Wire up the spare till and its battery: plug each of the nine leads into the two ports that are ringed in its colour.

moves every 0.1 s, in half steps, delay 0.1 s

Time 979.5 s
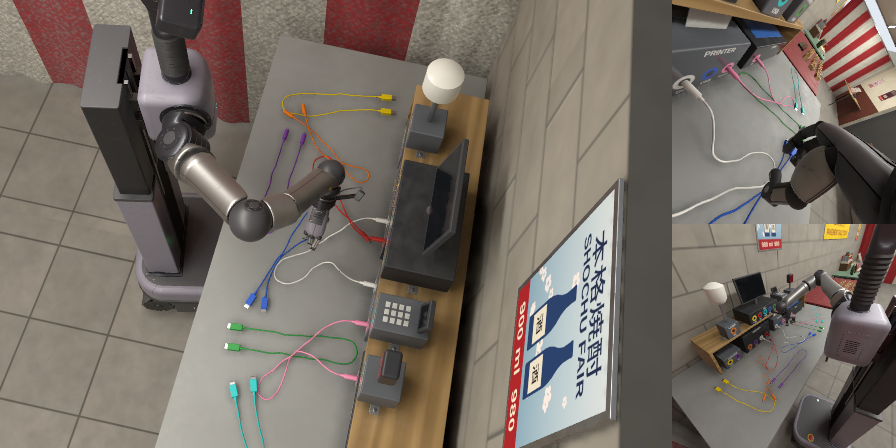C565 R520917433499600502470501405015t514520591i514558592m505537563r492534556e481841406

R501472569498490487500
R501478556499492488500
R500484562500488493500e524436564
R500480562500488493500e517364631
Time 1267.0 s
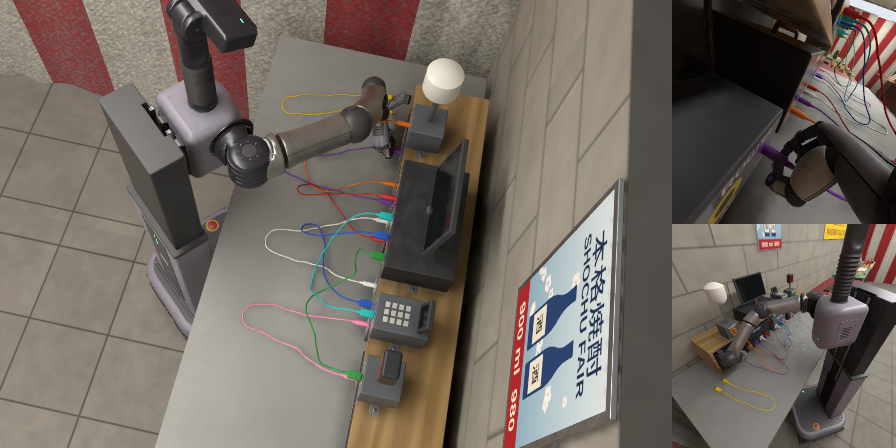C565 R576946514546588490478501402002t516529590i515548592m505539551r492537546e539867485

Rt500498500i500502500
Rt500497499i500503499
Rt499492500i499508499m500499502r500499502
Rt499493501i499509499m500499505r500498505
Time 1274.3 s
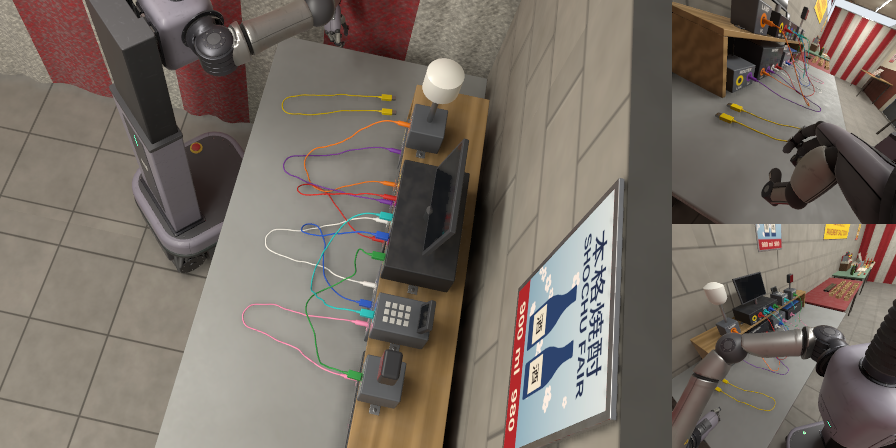C565 R540928600545589489474501403015t514520591i514559592m505537562r492534555e515855565

B502505499
B502505499
B502505500
B501504500
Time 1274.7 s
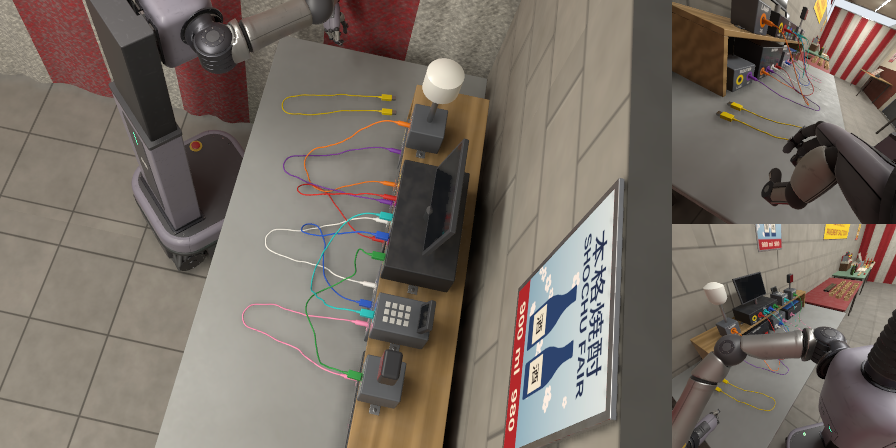C565 R539928602545589488474500403015t514520591i514559592m505537562r492534555e514855567

B501504500
B501503500
hold
hold
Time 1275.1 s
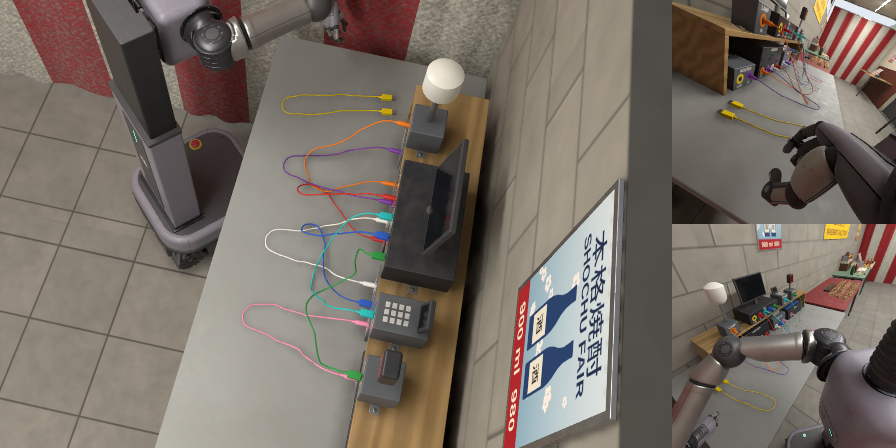C565 R539928603545589488474500403015t514520591i514559592m505537562r492534555e514855569

hold
hold
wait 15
R505498479500498500500
R516498454499496498500t500499500i500501500
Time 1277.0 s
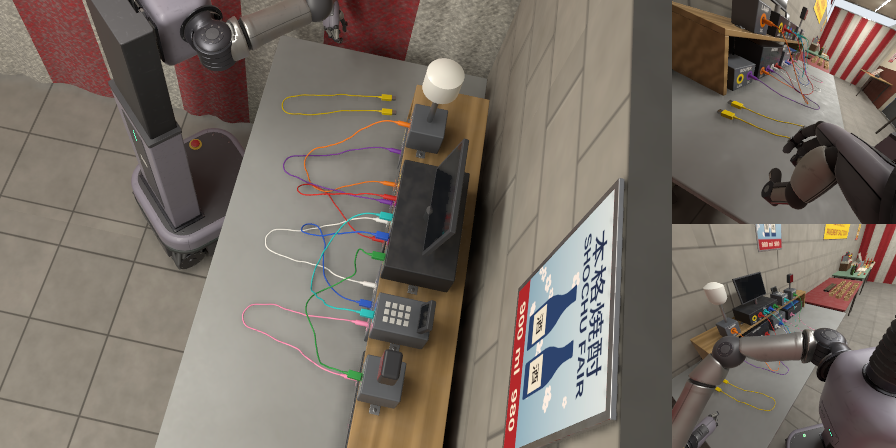C565 R539928603545589489474501403015t514520591i514559592m505537562r492534555e514855568

R529500414497492500500
R541498383496488498500t500498500
R548498359496486498500
R554500350496486498500i500501500
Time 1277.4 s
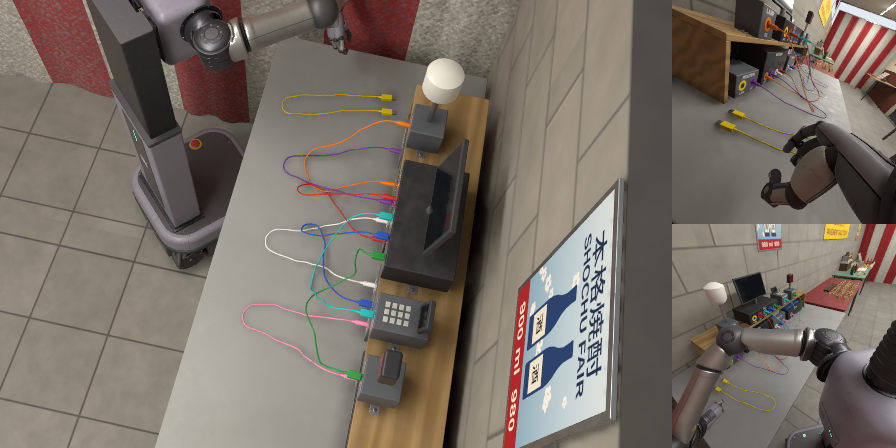C565 R543928590546588489479499402017t514519591i514560592m505537562r492534555e518852560

R561514349496484498500
R568530359494484499500
R575554379494486499500
R579570401496488501500
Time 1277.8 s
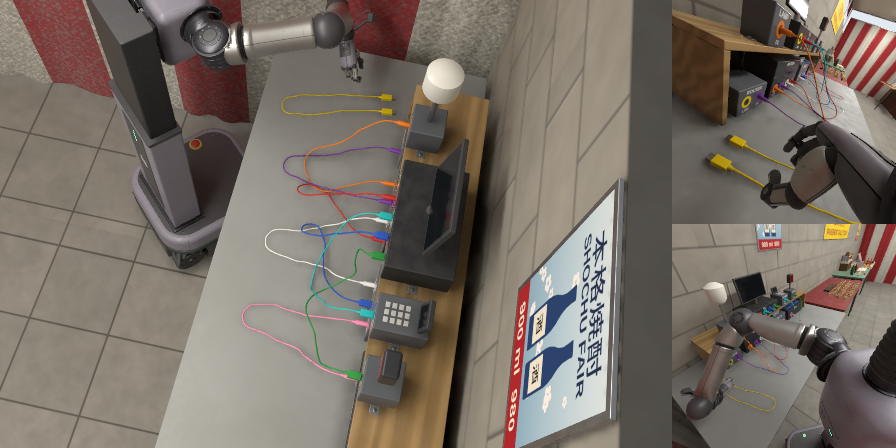C565 R553931567547588492487498401018t514518591i514560592m505537562r492534555e521848541

R570568427497490500500
R556556447
R534534468
hold
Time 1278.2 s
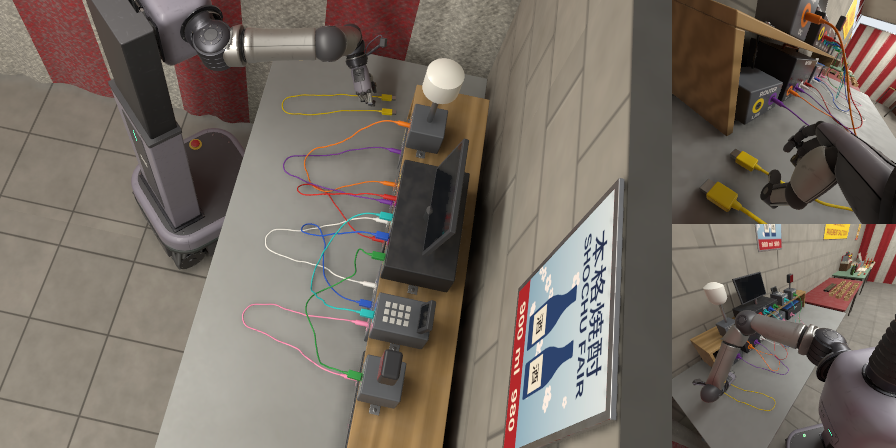C565 R564941555548588493492496400018t514518591i514561592m505537562r492534555e522853535

hold
hold
hold
R510516500502500499500
R523534498504500499500
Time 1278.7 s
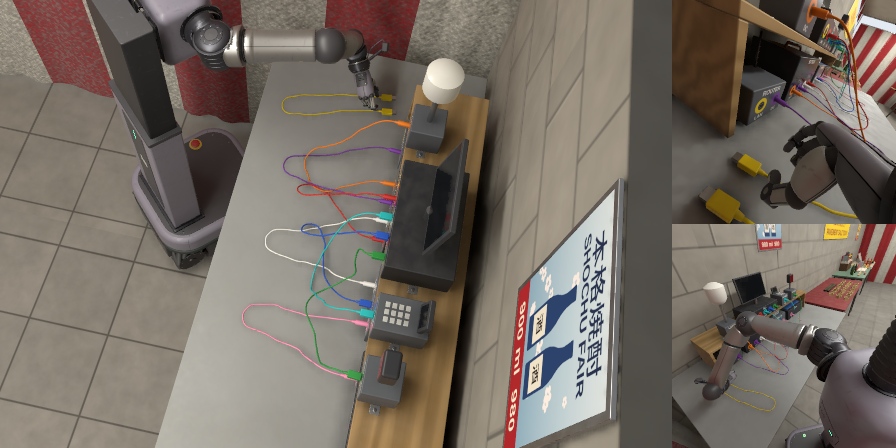C565 R565942554548587493492496400018t514518591i514561592m505537562r492534555e522854534

R534552495506498498500
R538560495506498498500
R531558495
R519550499
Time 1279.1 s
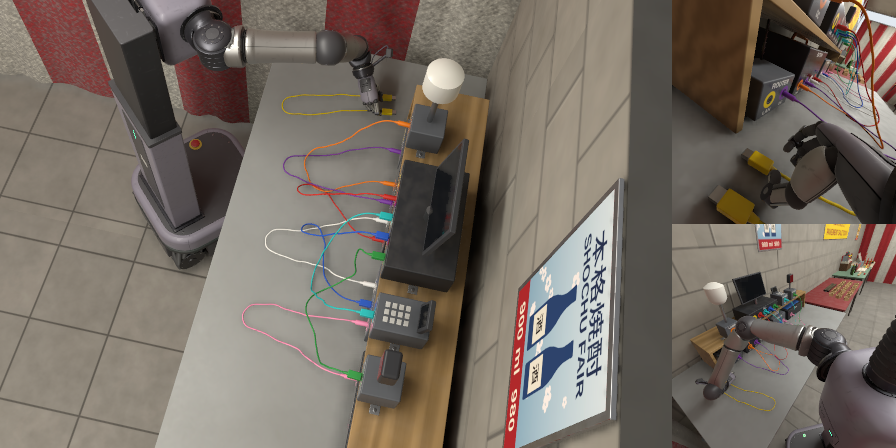C565 R569949553548587495492498400018t514518591i514561592m505537562r492534555e523859536

R509532499
hold
hold
Rt500504500i500496500
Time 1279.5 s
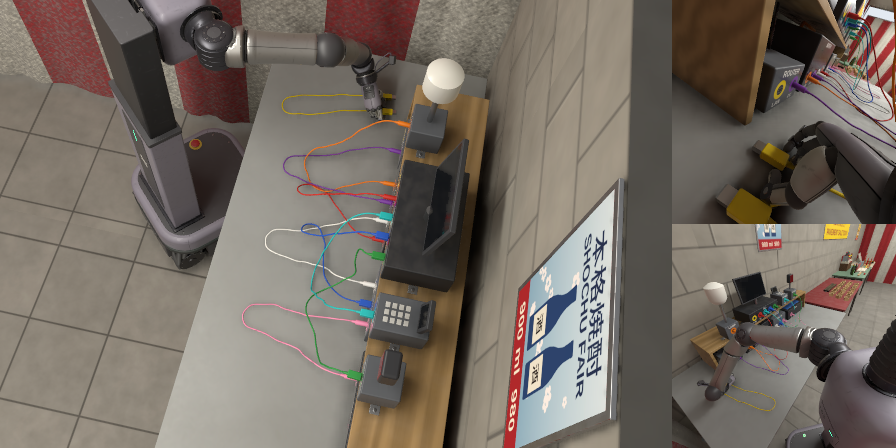C565 R572955553549587496493499400018t514519590i514560591m505537562r492534555e522864538

Rt500505500i500495500
hold
R498504501i500496500
Ri500496501
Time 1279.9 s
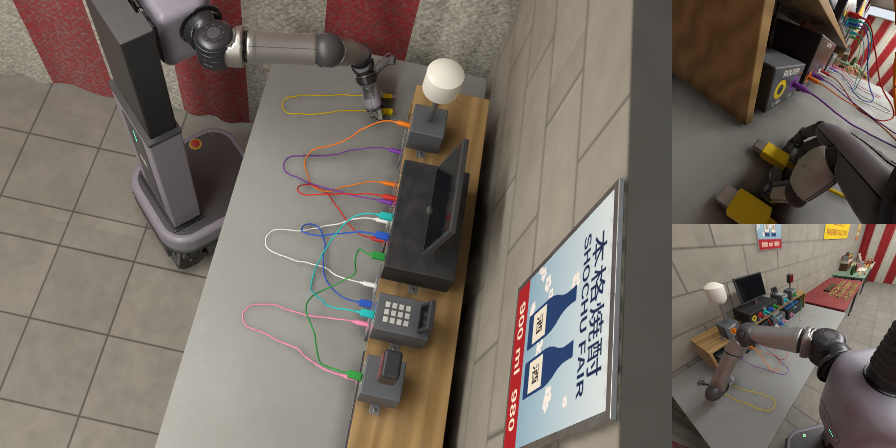C565 R572955553549587496493500400012t515522590i515556591m505537562r492534555e522864538

Ri500496501
Rt499503501i500496501
Rt499504500i500495500
R498504501
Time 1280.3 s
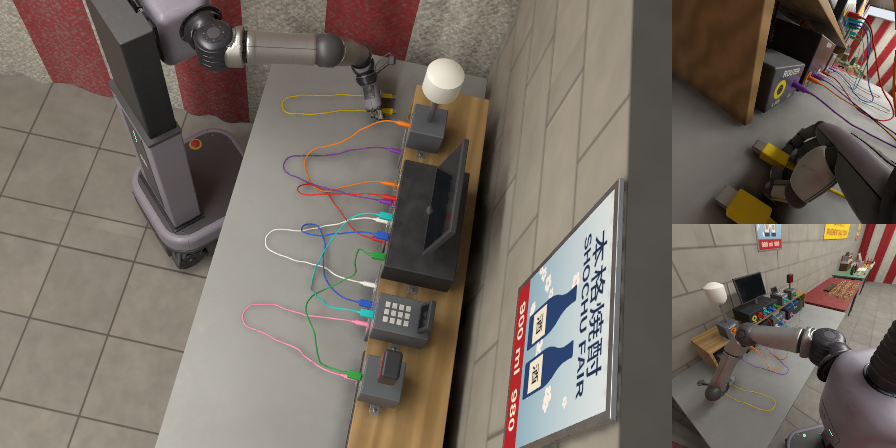C565 R572955553549587496493499400009t515523590i515552592m505537562r492534555e522864538

Rt499501499i500498499
Rt500505498i501495498m500500498r500500499
Rt500509497i502491496m500500497r500500497
Rt500510496i502491495
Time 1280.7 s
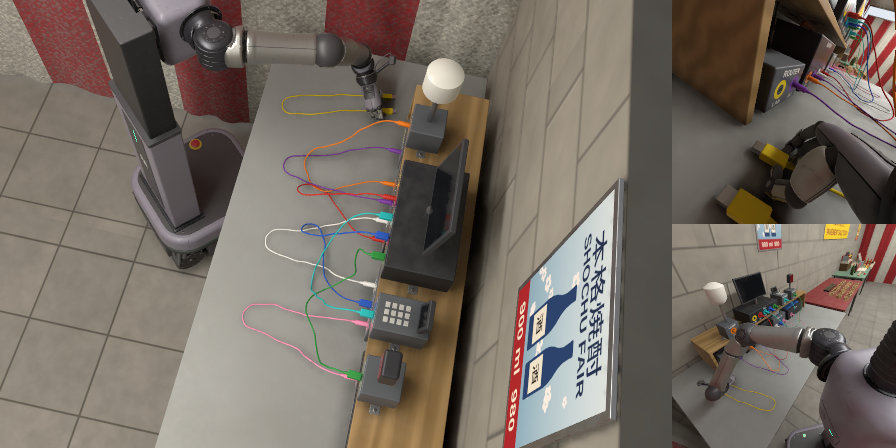C565 R572955553549587496493499400007t515524590i515551591m506537562r492534555e522864538

Rm500500497
Rt500510496i501490495m500500497r500500498
Rr500500498
hold
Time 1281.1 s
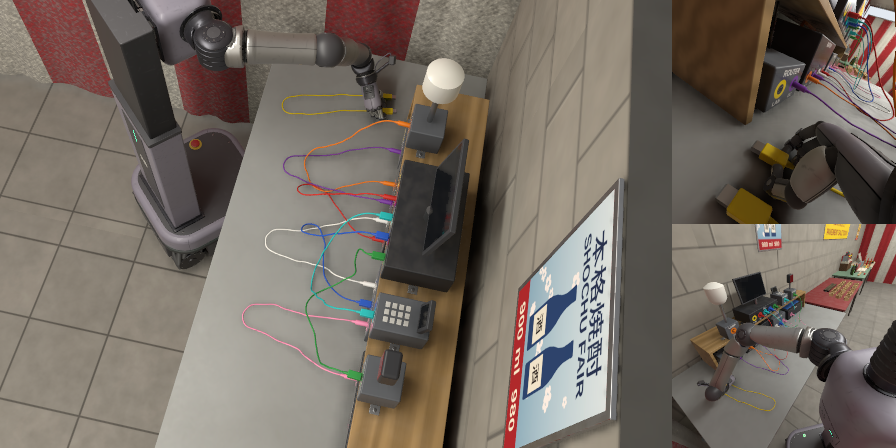C565 R572955553549587496493500400006t515525590i515551591m506537558r492534552e522864538

Rm500500497r500500498
hold
R497500500t500511495i502489494r500501498
R497482500t501513495i503488494m500501498r500501498
R496462498t501513494
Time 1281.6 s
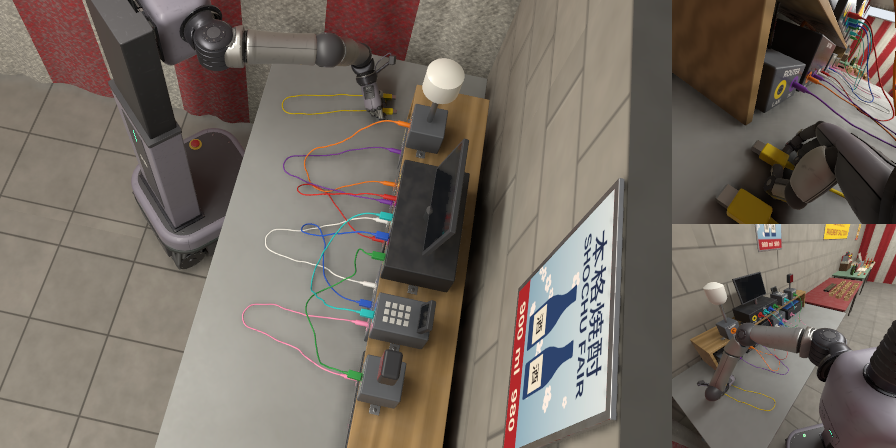C565 R572955553549587496493499400006t515525590i515551591m506537554r492534549e522864538

R493438490500502500500t500511495i501489494r500501498
R484426475501506502500t501507497i495493496m500500499
R466428443500514503500t501506497i494494497r500501499e496450424
R451440412499522506500
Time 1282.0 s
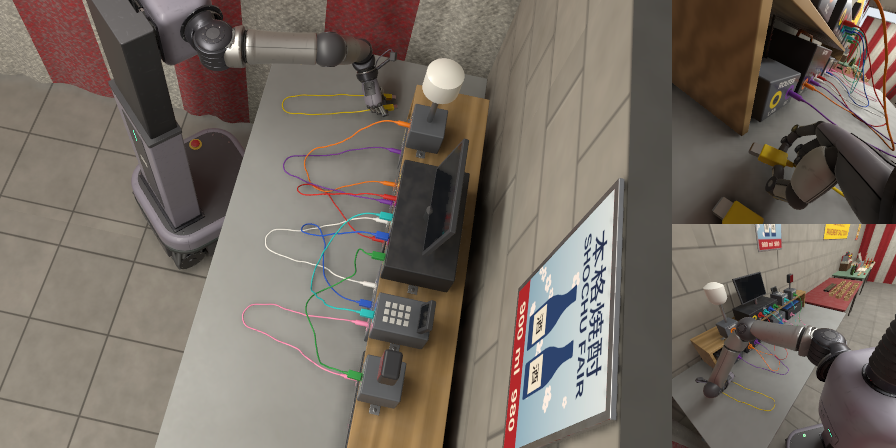C565 R571947551548587496492500400006t514525590i517550592m506538553r492535547e522856532

R453466395499524506500t501507497i500492496
R467492393499524506500t501508496i501491495
R492520417t501507497i502492496
R510534446i502493497
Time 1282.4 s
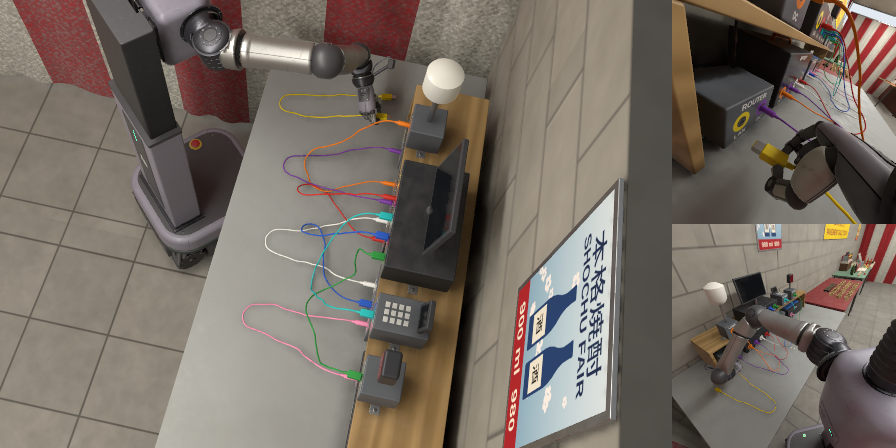C565 R565942537545589491481499402006t514525590i515551592m506538552r492536547e521853520

R516532471498504501500
hold
hold
hold
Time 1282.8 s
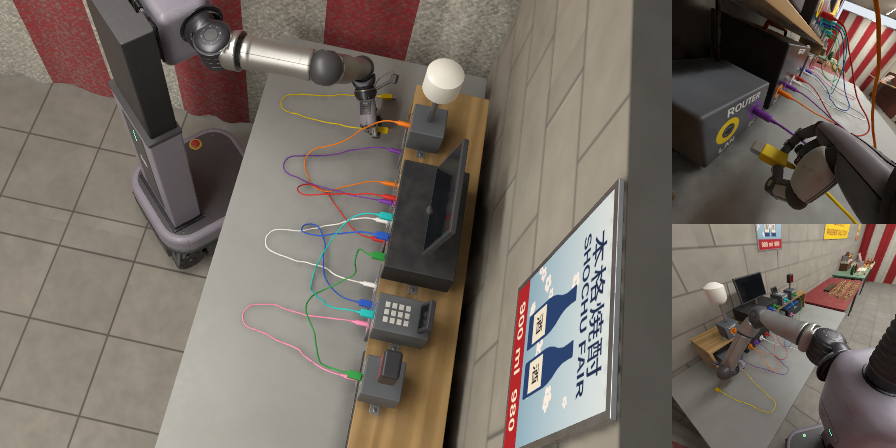C565 R567946530544589488477498403006t514525590i516550592m506538552r492536547e520855518

hold
R512498496t501508497i500492496
R525498494498498501500t501512495i501488493m500500501r500500501
R536498491497498500500t502514493i502486491
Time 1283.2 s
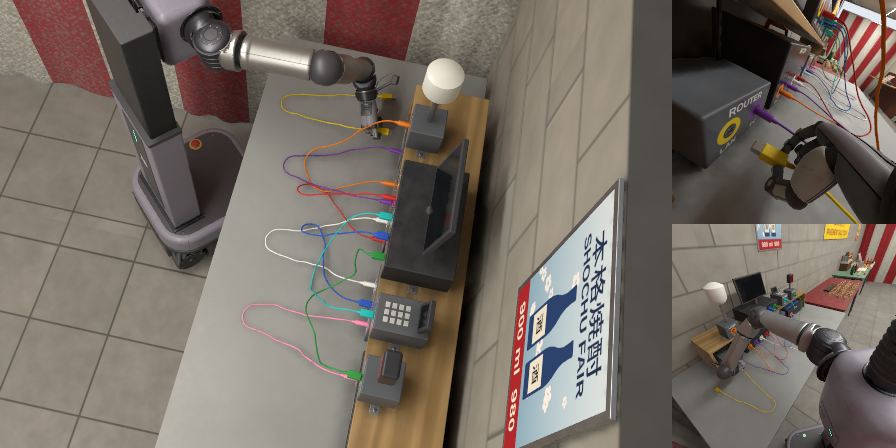C565 R568947529544589488477498403006t514525590i515550592m506538553r492536547e521856519

R537498490497496500500t502515493
R527498493
Rm500500499r500500499
R504496499
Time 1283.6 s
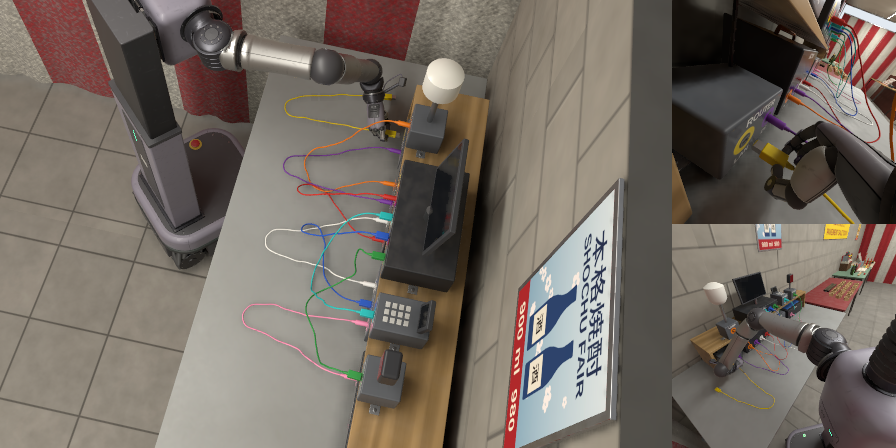C565 R573947528544589488479497402006t515525591i515550592m506538553r492536548e521857520

hold
hold
hold
R508498501495500504500
R517496503494498505500
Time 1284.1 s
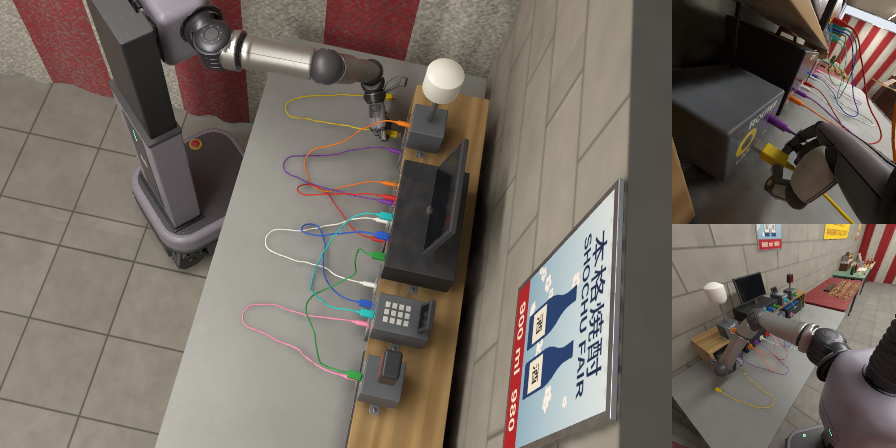C565 R573946528544589488479497402006t515525591i515550592m506538552r492536547e521857520

R520496503494498505500
R517496503
R510498500
hold
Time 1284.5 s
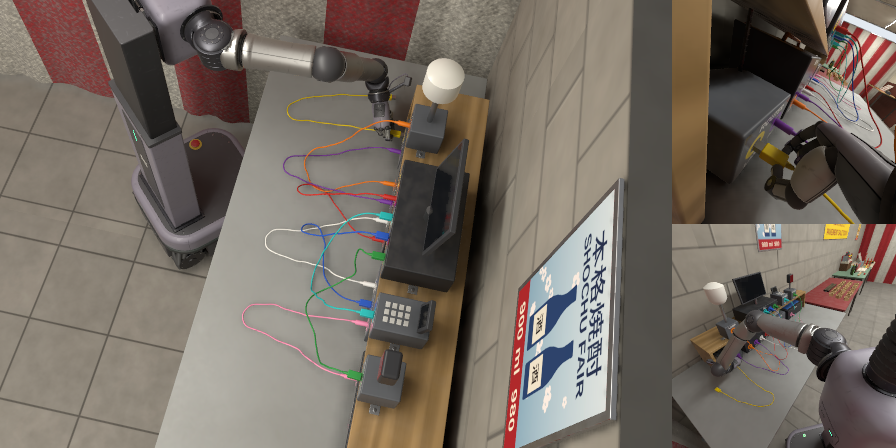C565 R576946528542590485480493402006t515525591i515550592m506538552r492536547e521858523

Rt502518491i504483489
Rt502520489i504481487
Rt503523486i505478484
Rt504525484i506477482
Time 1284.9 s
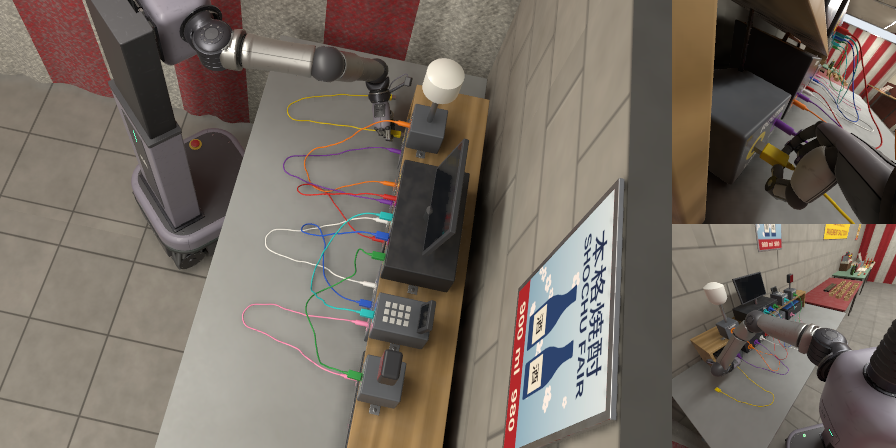C565 R576946528542590485480493402006t514526591i515551592m506538552r492536547e522858523

R504496502t504528480i506474478
R505496504
R508496504i507474477
R508496504508500497500
R510496503515500497500
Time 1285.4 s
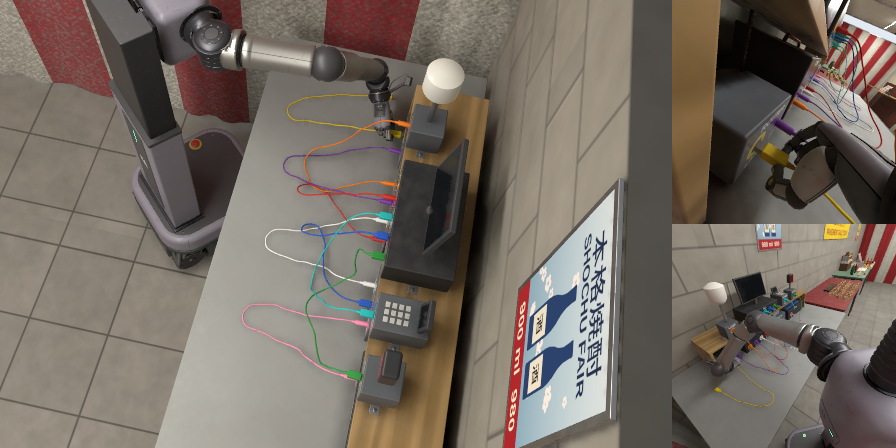C565 R576946528542590485480493402005t514526591i515551592m506538552r492536547e522858523

R508496501516500495500
R508496501510500497500
R507498502497500500500
R508498504484500502500
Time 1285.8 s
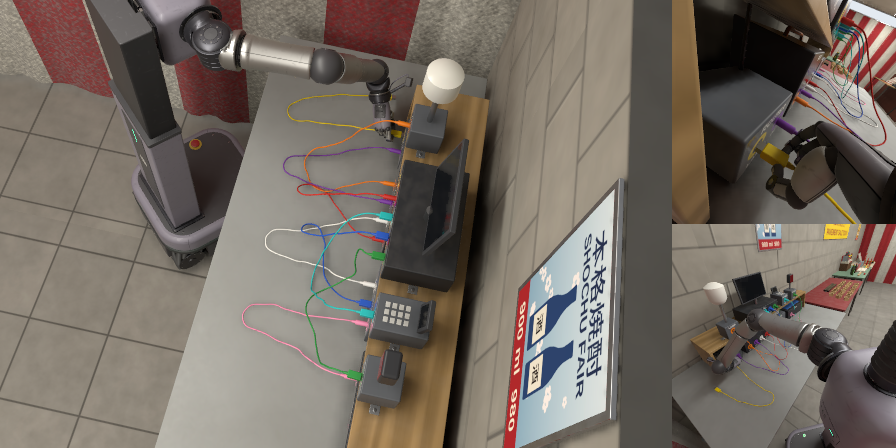C565 R577946528543590491479500402005t514527591i515551592m506538552r492536547e521857521

R508498504475500503500
R505498504474500504500
hold
hold
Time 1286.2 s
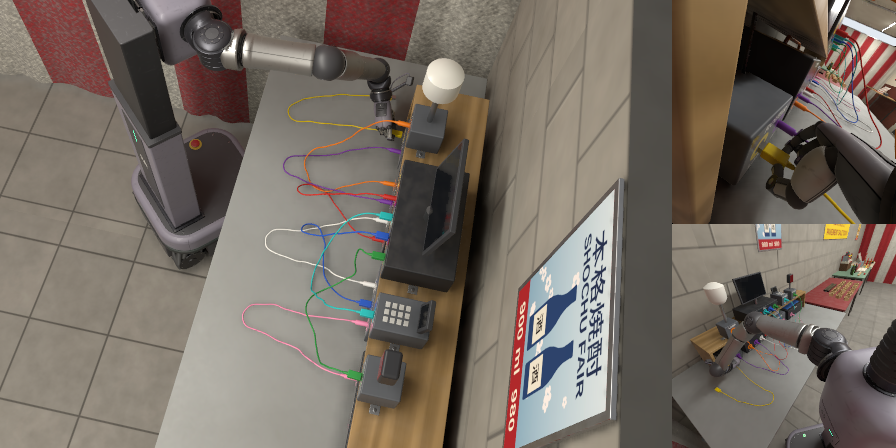C565 R577946528541589482479490403005t514527591i515551592m506538552r492536547e522859526

R503498500504500499500
R503498500513500498500
R503498500515500497500
hold
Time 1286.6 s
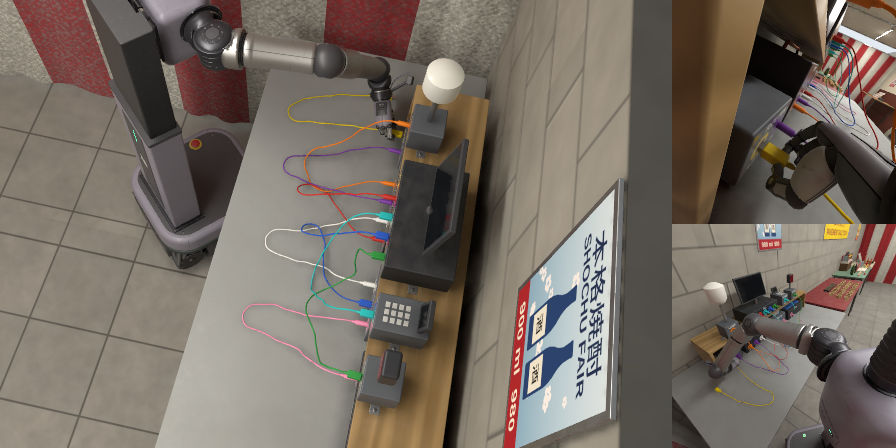C565 R577946528541590482479490403005t515527591i515551593m506538552r492536547e522859525

hold
hold
hold
R508496501500498500500
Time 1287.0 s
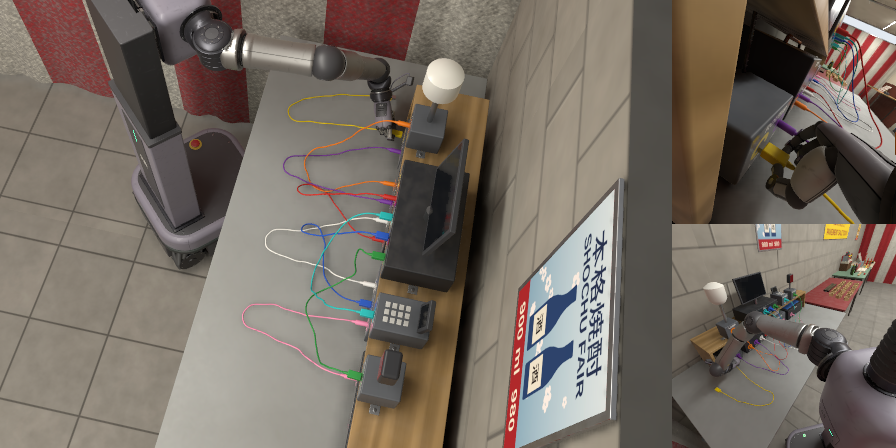C565 R577946528542590485479493402005t515527591i515551592m506538552r492536547e522859525

R514496502500496500500
R521496502
R524496502500494497500
R521496502
hold
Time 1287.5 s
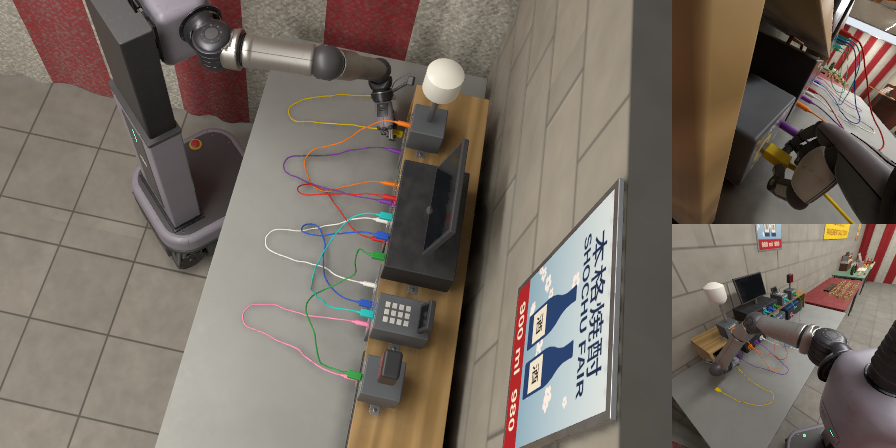C565 R578946528541590485481493402005t513527591i515551593m506538552r492536547e522859525

hold
hold
hold
hold
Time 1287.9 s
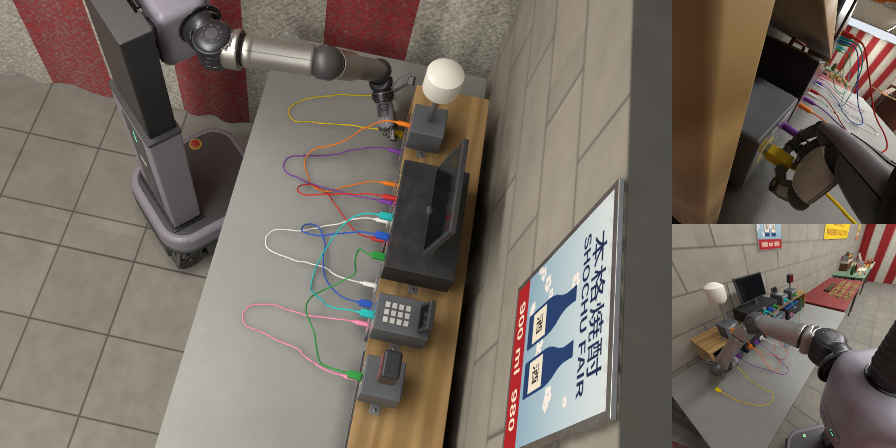C565 R579946528542590486482493402004t511528590i515552593m506538552r492536547e522859525

R515498504502494499500
R518498504502490499500
R519496506509490496500
R520492507515494494500
R518492507516496495500
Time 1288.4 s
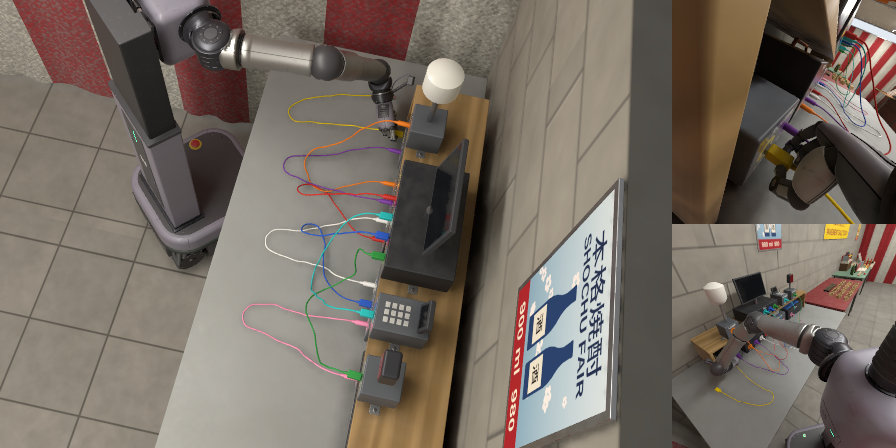C565 R579946528543590488485494401004t511528590i515552593m506538552r492536547e522859524

R516492508510498497500
R513494508497498500500
R512498503486498501500
R511500502478498504500
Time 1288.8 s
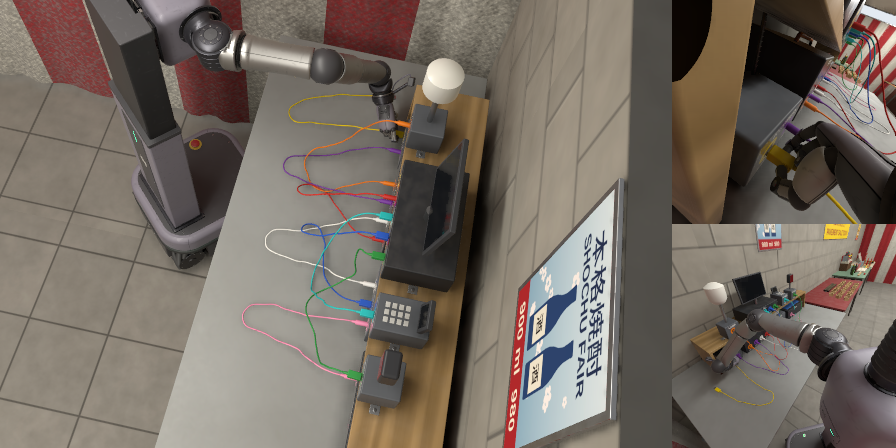C565 R580946528544589492485498401004t510529590i515553593m506538552r492536547e521858523

R510502500475498503500
hold
hold
R508498501504498499500
